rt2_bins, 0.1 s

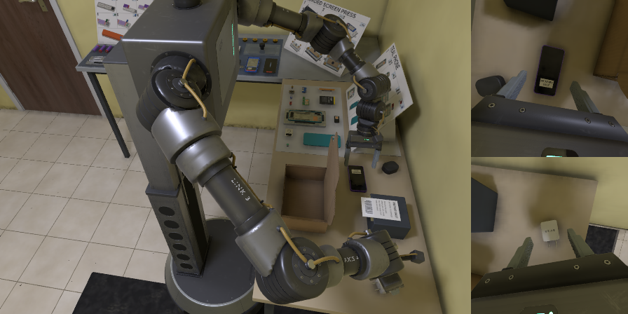R 605 -280 72, 38 15 -91, 37 -93 0, 69. L 573 147 68, 0 -36 -93, -100 -2 0, 87. Base. Camera 296 -702 981, -15 67 -73, 99 16 -5

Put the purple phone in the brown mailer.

0 128 128 128 128 128 128 95 128 124 118 128 128 128 53 128 128 128
